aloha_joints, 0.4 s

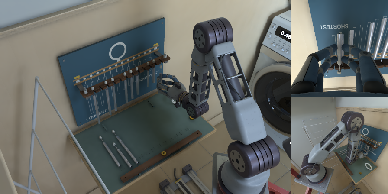R joints 56 45 139 -14 -91 -90, 632 -450 232, 74 -67 -6, 67 74 1, 8, tips 19 -11 146, 18 13 146, -18 12 146, -18 -13 146. Torso joints 459. Base. Camera 505 582 1165, 14 -69 -71, -98 -19 -1
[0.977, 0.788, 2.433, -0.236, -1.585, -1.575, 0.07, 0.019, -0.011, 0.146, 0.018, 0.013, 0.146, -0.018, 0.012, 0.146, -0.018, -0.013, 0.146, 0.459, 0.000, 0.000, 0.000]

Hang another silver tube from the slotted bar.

[1.006, 0.767, 2.397, -0.229, -1.595, -1.577, 0.00, 0.019, -0.007, 0.144, 0.018, 0.005, 0.143, -0.018, 0.004, 0.143, -0.018, -0.005, 0.143, 0.459, 0.000, 0.000, 0.000]
